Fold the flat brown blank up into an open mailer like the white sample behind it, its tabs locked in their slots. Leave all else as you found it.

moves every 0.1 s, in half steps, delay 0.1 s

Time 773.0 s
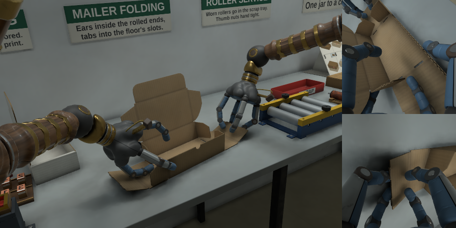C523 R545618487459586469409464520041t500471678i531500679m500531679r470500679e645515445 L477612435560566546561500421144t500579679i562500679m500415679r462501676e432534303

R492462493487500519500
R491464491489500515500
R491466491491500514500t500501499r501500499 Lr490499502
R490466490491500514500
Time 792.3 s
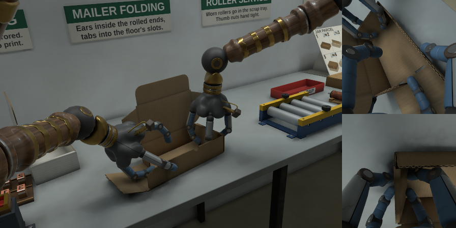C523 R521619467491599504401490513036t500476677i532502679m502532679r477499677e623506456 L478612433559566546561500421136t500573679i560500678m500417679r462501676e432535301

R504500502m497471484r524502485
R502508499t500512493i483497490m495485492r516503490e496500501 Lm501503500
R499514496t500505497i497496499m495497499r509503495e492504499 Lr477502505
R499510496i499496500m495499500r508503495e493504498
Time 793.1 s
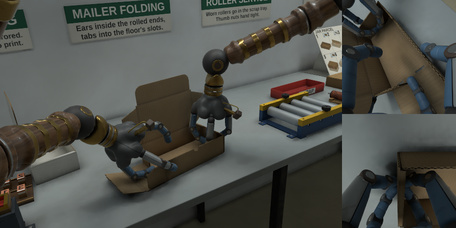C523 R522620468491599504401490513011t500485673i516502671m503515671r487498672e623506456 L479612433559566546561500421136t500573679i560500678m500417679r461501676e432534301

Rt500509494i491494496m493491495r515503491 Lt500498501
Ri492494496
Rt500510494i492493496m492492495
Lt500498500
Lm501502500
Lt500498499r478503504
hold
Ri493492496m491492496r516503490
hold
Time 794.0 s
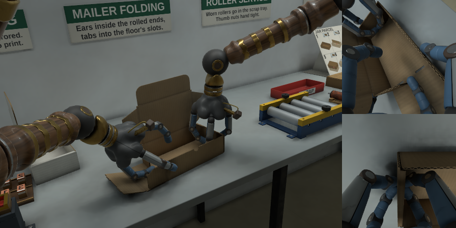C523 R522620468491599504401490513011t500485672i516502672m502515671r487497672e622506456 L479612433559566546561500421135t500572679i560500678m500417679r461501676e432534301

Rt499511493i493491496m490493496 Lr479503504
R498504497 Lt500499500m501501500
R498500497t500508495i495496498m496495497r512503493
Rt500502498i499498499m498498499r503501498
Rt500499500i501500500m500501500r499500500
Rt500499500i501500500r498500500
Rt500499500i502500500m499502500r498501500 Lm501501499
Rt500498500i502499500m499503500r498501500
R499500496t500498500i503499500m499503500r497501500
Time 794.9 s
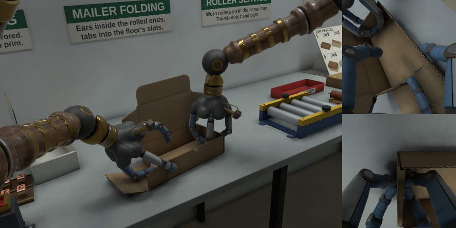C523 R522620468491600504401491513015t500482673i518502672m503517671r485496672e622506456 L479612433559566546561500421136t500573679i560500678m500417679r461501676e432534301

Rt500498500 Lm501500500
R500496497i501500500
R500482497498500504500t500499500i499500500m500499500
R500468497498500507500
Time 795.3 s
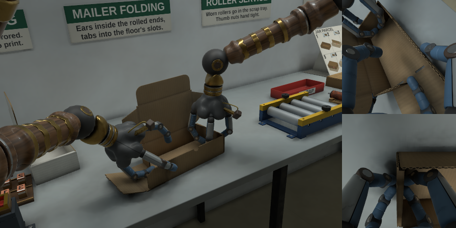C523 R522620467491599504401490513020t500479673i520502672m502519671r482497672e622506456 L479612433559566546561500421136t500573679i560500678m500417678r461501676e432534301

R500462497496500505500 Lm501501501
R502462499493500508500t500501499
R501464502486500515500t500502499r501501500
R504468502479500523500e547498490 Lt500498500
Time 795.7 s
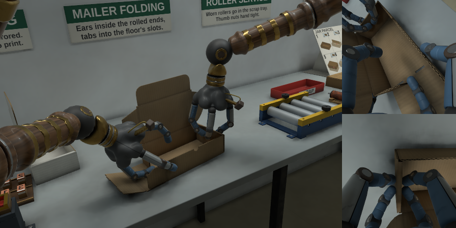C523 R522612467484599499402485514020t500479673i519502672m502518671r482497672e628504457 L478612433559566546561500421136t500573679i560500678m500417679r461501676e432534301

R507468502477498526500
R508470504477498526500t500502499r502501500
R508478504477498526500t500502499r501500499
R506484505477498526500 Lm501500500
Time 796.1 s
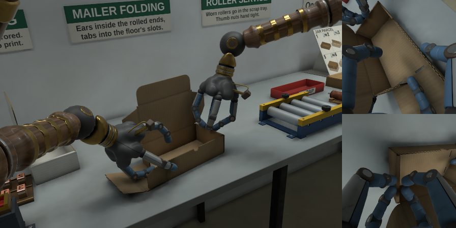C523 R522604468464591480407467517018t500481672i519502672m502518671r482497672e642506452 L479612433559566546561500421136t500573679i560500678m501417679r461501676e432535301

R506494505477498526500t500496503i504500503m499504503r495501502 Lm500499500
R508500507477498526500t500492505i508499505m498509505r490502505 Lm500499500
R509504506476498525500t500490505i509499505m498510506r489502506e499542468 Lm499500500
R509506506476498525500t500492503i508499504m499509504r491501504e489540471 Lm500501500r479503504
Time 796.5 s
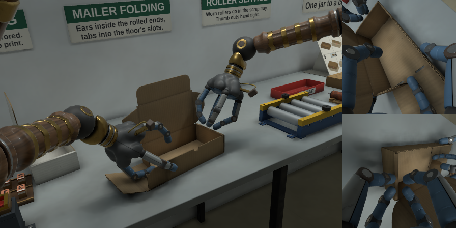C523 R523603469450580466413455522029t500475676i524501676m501524675r476499675e645513446 L479612433559566546561500421137t500572679i560500678m500416679r461501676e432535301

R509508506477500526500r494501502e483544470
R508510504477500526500i504499501m500503501e476544473 Lm501500500
R507510502478498528500t500499501m500502501e466540478 Lm501500500
R505514504481500529500
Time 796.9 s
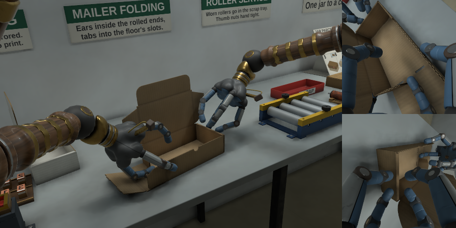C523 R525604470436560452423444531042t500469678i531500678m501531678r469500678e643522439 L479612433559566546561501421136t500572679i560500678m500417679r461501676e432535301

R504518502481500529500
R500518497483500525500
R498510497489500513500
hold
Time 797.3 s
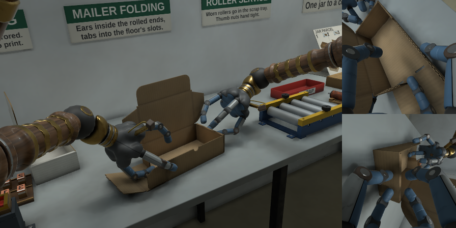C523 R525607470427540445435435540043t500468679i532500678m500531679r468500678e633530435 L479612433559566546561500421136t500572679i560500678m500417679r461501676e432535301

R500498497500500500500
hold
Lr480503504
hold
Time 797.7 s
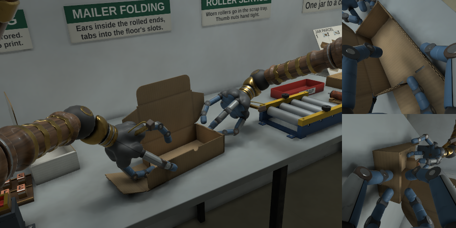C523 R525607470426539445435435540043t500468679i532500678m501531679r468500678e632530435 L479612433559566546561500421136t500572679i560500678m500417679r461501676e432535301

hold
R499512496500500503500
R497524492 Lr480503503
R498526494498502501500r499500501
R496524495t500499500
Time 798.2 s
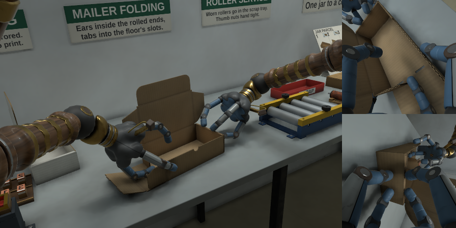C523 R525611469425537445437434541044t500469679i533501679m502533679r469500678e629532434 L479613433559566546561500421136t500572679i560500678m500417679r461501676e432535301

R496524495i499499500m498499500 Lm501500499
R496526495i497496500m495498499
R495522494i494495500m494495499 Lr480503504
R495518494i492494499m493493499 Lt500499500
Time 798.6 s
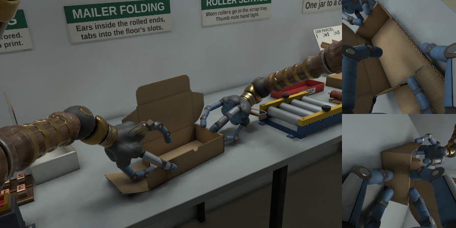C523 R525613470425536445438434542051t500468679i539507680m507538680r467500679e626532435 L478612433559566546561501421136t500572679i560500678m500416678r461501676e432535301

Ri490493498m493491498
Ri488492498m492489498 Lm501500501
Ri487491497m490488497
R497516492i486491496m489487497
R495522494i485490495m488487496
R495528494i484489495m488486495
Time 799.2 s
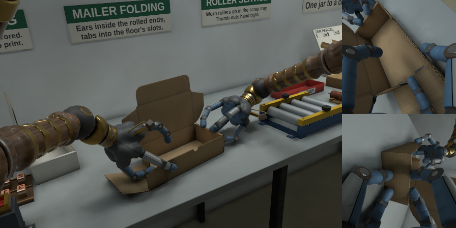C523 R525613470425535445438433542051t500468679i538507681m507538680r467500679e625532435 L478613433559566546561500421137t500573679i560500678m500416679r461501676e432535301

Ri483488494m487484495 Lm500501500
Ri481487494m482483494
Ri480486493m481481494 Lr479504505
Ri478485492m480480493
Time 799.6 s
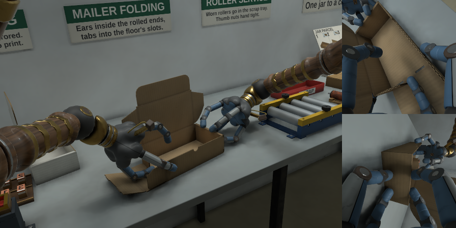C523 R525613470424534444439433542051t500468679i539508681m508538680r467500679e623532435 L478612433559566546561501421136t500573679i560500678m500416679r461501676e432535301

Ri477484491m479479492
R497514492i477483491m482479492e510498503 Lm501501500
R498496494i476482490m481478491
R499482496504500492500i477482490m480479491 Lr480503504
R500472497504500492500i479483490m482481491r502502499
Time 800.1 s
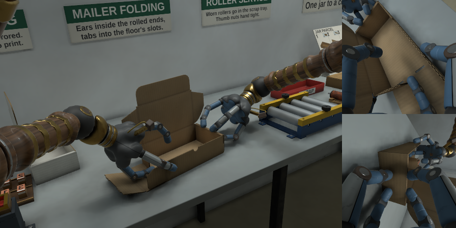C523 R525610469425537445437434541045t500466679i530499678m498531679r465497680e629531435 L478613433559566546561500421136t500573679i560500678m500417679r461502677e432535301

R502476499i483486491r504504499
R503488498t500503499i489490493m489489493 Lt500498500
R503492500i490491493m489491494r505506499 Lr480502503
Rt500505499i492491494m493493495
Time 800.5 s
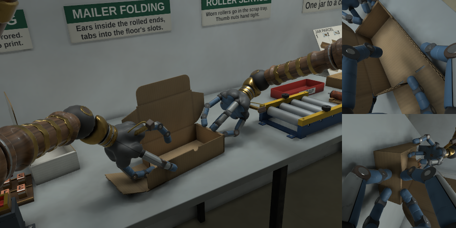C523 R525608469427540445435435540040t500465680i525493677m492525677r465496679e633531434 L478612433559566546561500421137t500573679i560500678m500417679r461502677e431535301

Ri493492494m495494495r506507498
Rt500506498i495493495m496496496r506508498
Rt500506498i496493495m493497496r506508498 Lt500497500m501500500
Rt500506498i497494496m494498496r506508498
Rt500503498i501495497m495501497r503507499
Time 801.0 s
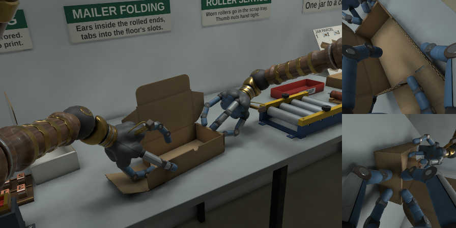C523 R525608469427540445435435540041t500467679i527494677m493527677r466499679e633531434 L478612433559566546561500421136t500573679i560500678m500417679r462502676e432535301

Rt500502498i502495498m495502498
Rt500500499i503496499m496502499r502506499 Lr479502504
Rt500497500i505505502m505504501
Rt500496501i506510504m510505503r498498500
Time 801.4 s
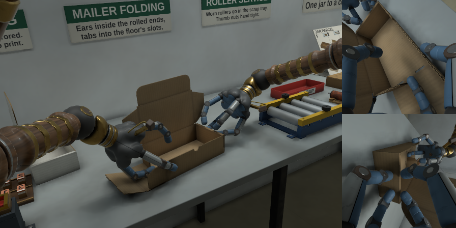C523 R525607470426539445436435541042t500468678i529490675m489530675r468505678e633531434 L479612433559566546561500421136t500572679i560500678m501417679r461501676e432535301

Ri505509503m509505503
Rr497496501
Rr498497501 Lm500500501
hold
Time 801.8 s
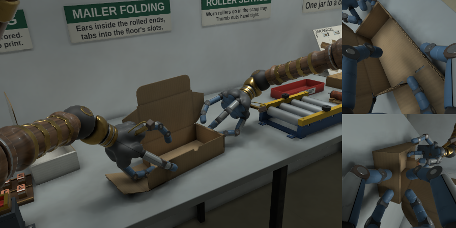C523 R525607470426539445436435541050t500465678i535500678m499535678r466502678e633531434 L479613433559566546561500421136t500572679i560500678m501417679r461501676e432535301

hold
hold
R500480500509500489500t500501500i499500500m501499500r500499500
R500462500517498475500t500502499i496500499m501496499r505500498e555464517 Lm500500499
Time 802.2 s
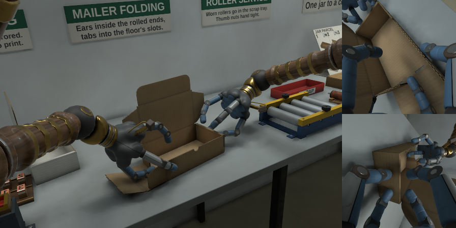C523 R525606470427543446434436539050t500465678i535500678m500535678r465500679e635530434 L479613433559566546561500421137t500573679i560500678m500416680r462501676e432535301

R503456500519498471500t500501500i499500500m500499500r502500500e554452527
R502460499518500474500t500502500i497500499m500497499r504500499e544450530
R495468494520500476500t500507498i491500496m500490496r510500496 Lr479502504
R489478488521500475500t500499501i501500501m500501501r499500501
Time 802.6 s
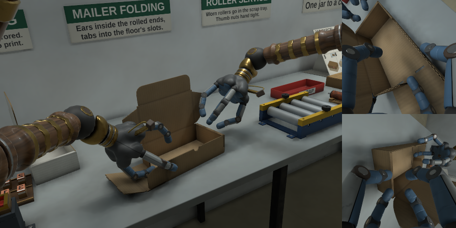C523 R525599470437562453423444531045t500467678i532500678m500532678r469500678e644522439 L479612433559566546561500421136t500572679i560500678m500416679r461501676e432535301

R482486486521502475500t500501500i498500500m500498500r503500500
R478490484521502475500t500499502i503500503m500503503r496500503
R477492482521500475500t500501500i499500500m500499500r501500500 Lm500501500
R477492482520500476500t500505498i494500497m500494497r506500497e476448545
